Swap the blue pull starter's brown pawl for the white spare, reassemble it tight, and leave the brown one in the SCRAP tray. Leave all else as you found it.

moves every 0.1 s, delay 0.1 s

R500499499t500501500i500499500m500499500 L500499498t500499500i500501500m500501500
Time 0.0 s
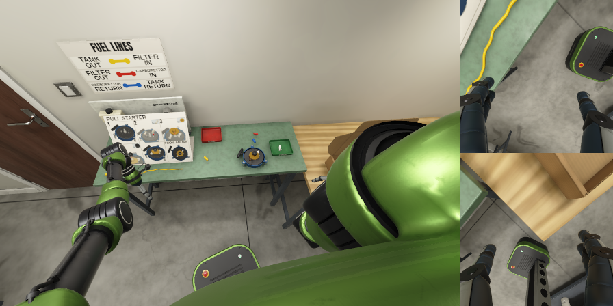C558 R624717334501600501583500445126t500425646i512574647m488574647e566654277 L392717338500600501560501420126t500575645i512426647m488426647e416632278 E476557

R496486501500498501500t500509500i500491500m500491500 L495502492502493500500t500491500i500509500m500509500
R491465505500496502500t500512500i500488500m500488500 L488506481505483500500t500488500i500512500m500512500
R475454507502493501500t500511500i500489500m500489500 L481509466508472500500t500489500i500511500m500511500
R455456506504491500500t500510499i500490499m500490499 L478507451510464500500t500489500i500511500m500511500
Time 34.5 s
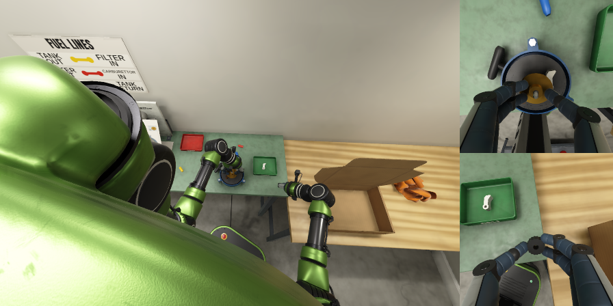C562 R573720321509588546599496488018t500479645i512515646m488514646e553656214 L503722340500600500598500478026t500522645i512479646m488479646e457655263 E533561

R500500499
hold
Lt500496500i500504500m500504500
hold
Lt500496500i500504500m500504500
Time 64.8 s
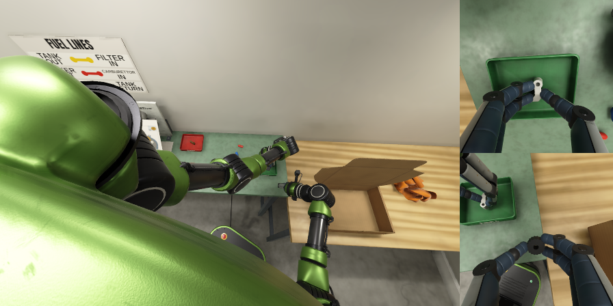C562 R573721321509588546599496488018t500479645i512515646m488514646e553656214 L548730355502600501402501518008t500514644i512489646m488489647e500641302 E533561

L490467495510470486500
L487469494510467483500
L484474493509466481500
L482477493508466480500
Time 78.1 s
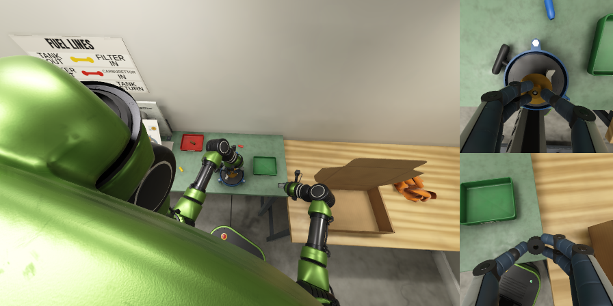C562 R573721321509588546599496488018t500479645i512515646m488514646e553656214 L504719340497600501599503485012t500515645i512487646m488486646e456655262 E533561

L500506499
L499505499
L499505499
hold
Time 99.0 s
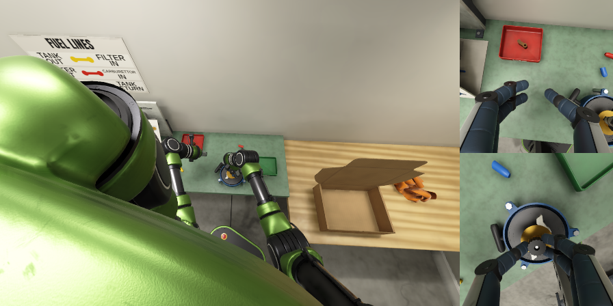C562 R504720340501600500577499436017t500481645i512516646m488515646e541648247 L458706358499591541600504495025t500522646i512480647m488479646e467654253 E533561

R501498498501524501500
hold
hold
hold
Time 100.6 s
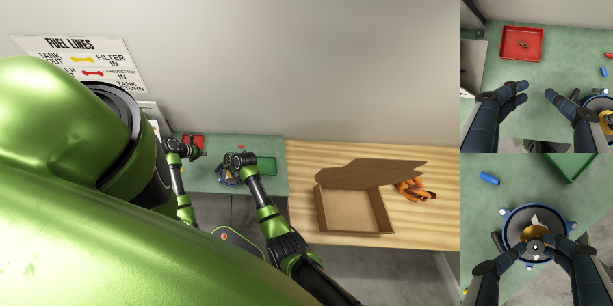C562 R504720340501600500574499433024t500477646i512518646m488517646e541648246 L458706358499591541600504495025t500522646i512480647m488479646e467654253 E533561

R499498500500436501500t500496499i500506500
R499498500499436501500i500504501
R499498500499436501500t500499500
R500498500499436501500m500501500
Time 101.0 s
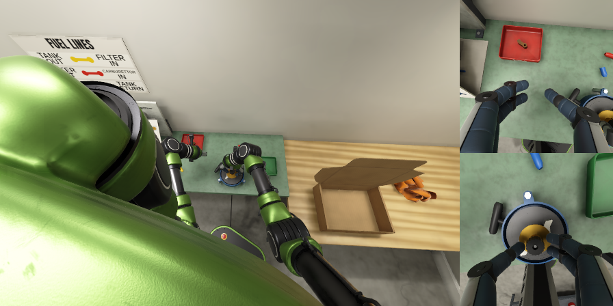C562 R504720340501600501600499497034t500473645i512524646m488524646e541643257 L458706358499591541600504495025t500522646i512480647m488479646e467654253 E533561

R500498499499438501500m500501500
R500497498499452501500t500501500
hold
hold
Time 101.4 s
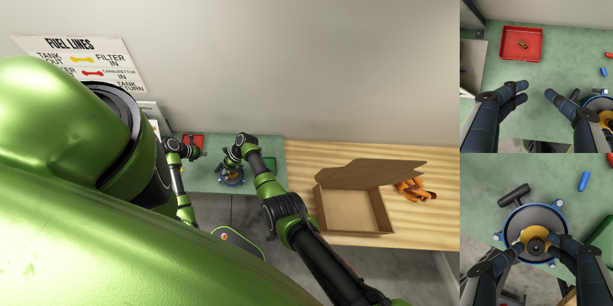C562 R504720340500600501577500564035t500473645i512525647m488525647e536629274 L458706358499591541600504495025t500522646i512480647m488479646e467654253 E533561

hold
hold
hold
Rt500504500i500495500m500495500
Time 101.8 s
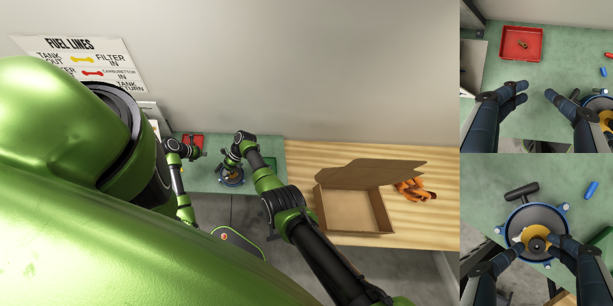C562 R504720340500600500573500568035t500473645i512525647m488525647e536628275 L458706358499591541600504495025t500522646i512480647m488479646e467654253 E533561

hold
Rt500504501i500494500m500495500
Rt500504501i500494500m500495500
Rt500504500i500494500m500495500
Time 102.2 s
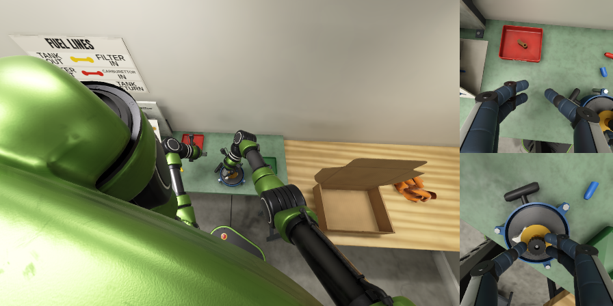C562 R504720340500600500573500568027t500477645i512520647m488521647e536628275 L458706358499591541600504495025t500522646i512480647m488479646e467654253 E533561

Rt500506500i500494500m500495500
Rt500501499i500500499m500495500
Rt500503499i500496499m500498500
R500500498t500513495i500488496m500492497
Rt500520492i500483494m500486494
R500499498500505500500
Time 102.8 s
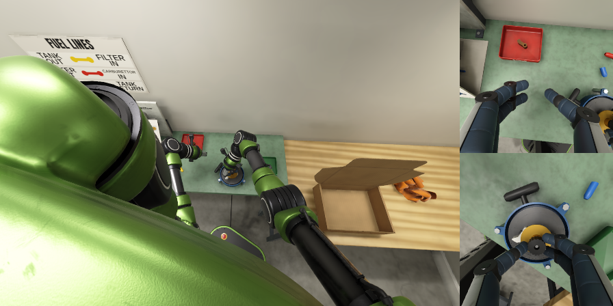C562 R504720340500600500573500568020t500480645i512517647m488516647e536628275 L458706358499591541600504495025t500522646i512480647m488479646e467654253 E533561

R500499499500518500500i500484494
R501499499500531500500
R501499499501540500500
R501499499501544500500t500519492i500483493m500486494
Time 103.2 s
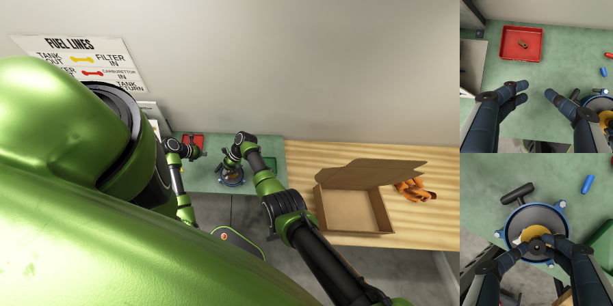C562 R504720340500600500583500556018t500481645i512517647m488516646e537632271 L458706358499591541600504495025t500522646i512480647m488479646e467654253 E533561

R501499499501545500500t500521491i500482493m500484494
R501499499500545501500t500523489i500480492m500483493
R501499499500546501500t500525488i500479491m500482492
R501499498501546501500
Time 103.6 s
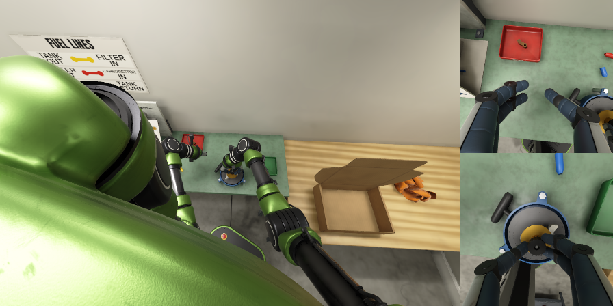C562 R504720340501600500600499510017t500481645i512516647m488515646e540640261 L458706358499591541600504495025t500522646i512480647m488479646e467654253 E533561

R501499498501546500500
R501499498501546500500
R501499498501546500500
R501499498501546500500
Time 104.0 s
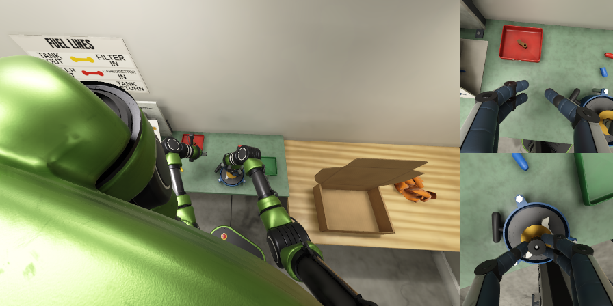C562 R504720340501600500592499460017t500481645i512516647m488515646e541646251 L458706358499591541600504495025t500522646i512480647m488479646e467654253 E533561

R501499498501545500500
R501499498501540500500
R501499498500489500500
hold
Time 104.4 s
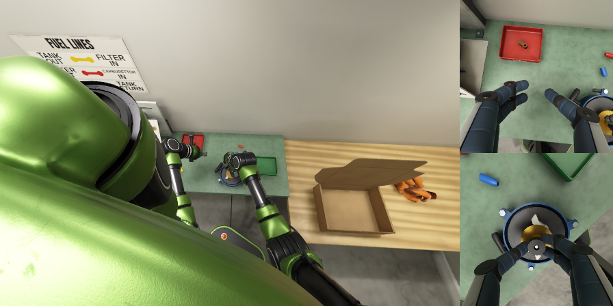C562 R504720340500600500559500419017t500481645i512515647m488515646e541648245 L458706358499591541600504495025t500522646i512480647m488479646e467654253 E533561

hold
hold
hold
Rt500514495i500488496m500490497
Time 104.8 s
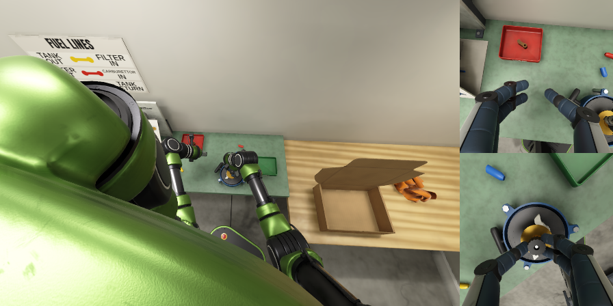C562 R503720340500600499575499434017t500481645i512516647m488515646e541648247 L458706358499591541600504495025t500522646i512480647m488479646e467654253 E533561

R501499498500500500500t500501500i500499500m500499500
R501499498500499500500t500499500i500501500m500501500
R501499499t500498500i500502500m500503500
R501494499t500497499i500503499m500504499
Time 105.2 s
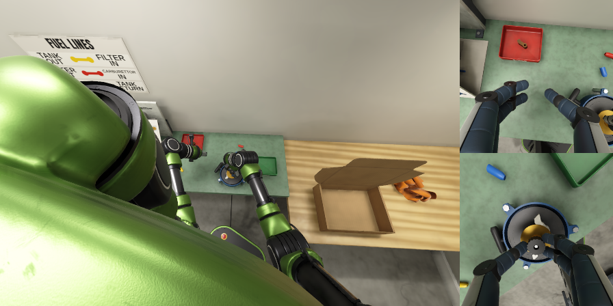C562 R503720340500600500576500435022t500478646i512518647m488516646e541648247 L458706358499591541600504495025t500522646i512480647m488479646e467654253 E533561

R500488499t500494500i500509500m500509500
R500483499t500488500i500513500m500513501
R502481498501498500500t500492500i500510500m500511501
R514478497507491500500t500496500
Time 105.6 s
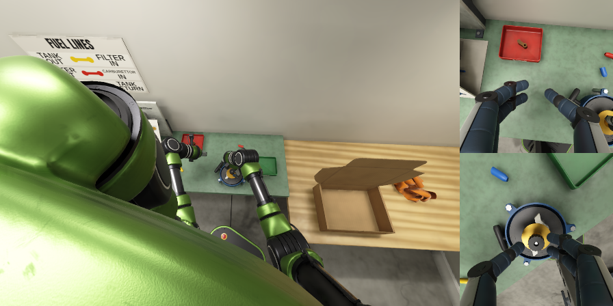C562 R503716340500600500577500436039t500470645i512527647m488526647e541648247 L458706358499591541600504495025t500522646i512480647m488479646e467654253 E533561

R527476495514483501500
R537479494519475500500
R541484493520471498500
R541489494520469495500
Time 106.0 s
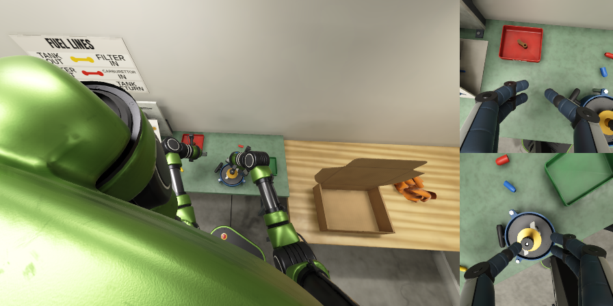C562 R512709339499599514587508452045t500468645i512530647m488530647e545651239 L458706358499591541600504495025t500522646i512480647m488479646e467654253 E533561

R540492494520469493500
R541494495519469491500
R542495495519470489500
R543496495517474489500
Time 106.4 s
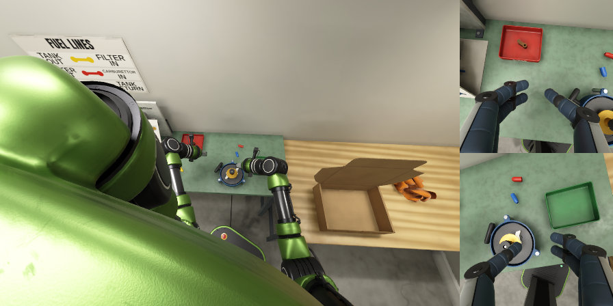C562 R525707338498594535599507487045t500468645i512530647m488530647e550654231 L458706358499591541600504495025t500522646i512480647m488479646e466654254 E533561

R541496495514478490500
R530497496509486493500
R516498497
R506499498502498498500
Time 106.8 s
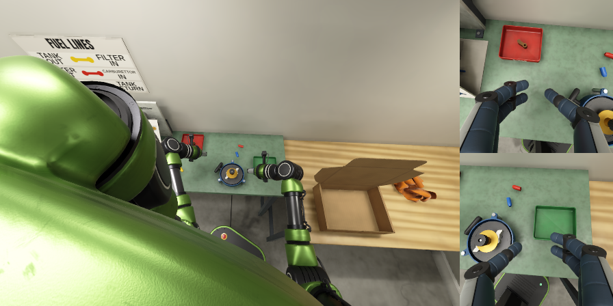C562 R537706337498588548599497511045t500468645i512530647m488530647e552655226 L458706358499591541600504495025t500522646i512480647m488479646e466654254 E533561

hold
hold
hold
hold
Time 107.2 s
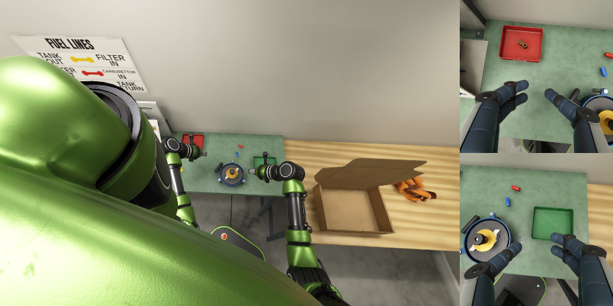C562 R538706337498587549599496511045t500468645i512530647m488530647e553655225 L458706358499591541600504495025t500522646i512480647m488479646e467654253 E533561

hold
hold
hold
hold
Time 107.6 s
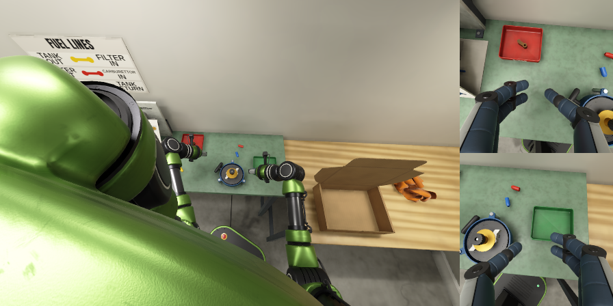C562 R538706337498587549599496511045t500468645i512530647m488530647e553655225 L458706358499591541600504495025t500522646i512480647m488479646e466654254 E533561

hold
hold
hold
hold
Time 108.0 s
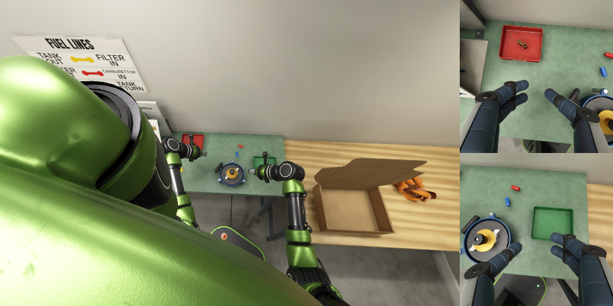C562 R538706337498587549599496511045t500468645i512530647m488530647e553655225 L458706358499591541600504495025t500522646i512480647m488479646e466654253 E533561

done
